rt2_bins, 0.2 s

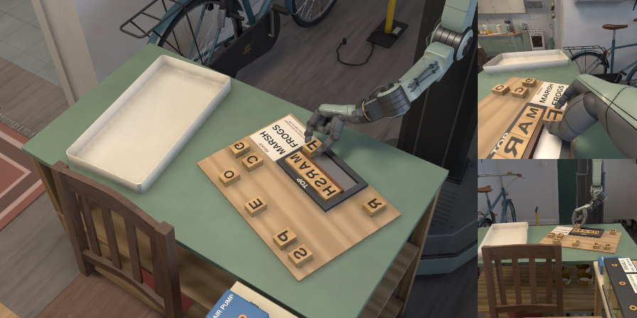R 498 -248 855, 50 -30 -81, -50 -87 1, 17, tips 20 31 149, 20 81 150, 8 54 76, -13 51 67. Camera 1613 183 2130, -57 -35 -75, -46 88 -6

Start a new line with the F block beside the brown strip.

0 128 128 123 128 128 128 250 128 128 128 128 128 128 128 128 128 128 128 128
